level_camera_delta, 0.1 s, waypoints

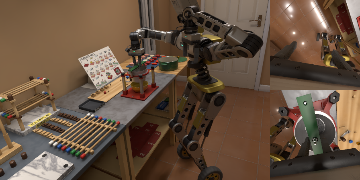R -29 485 1462, 0 100 1, -86 0 51, 32. L 248 319 1008, 0 100 0, -21 0 98, 110. Base. Camera 709, -4 43 90, 100 10 0

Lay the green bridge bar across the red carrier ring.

R498512500499500501490 L500500500 B500500500
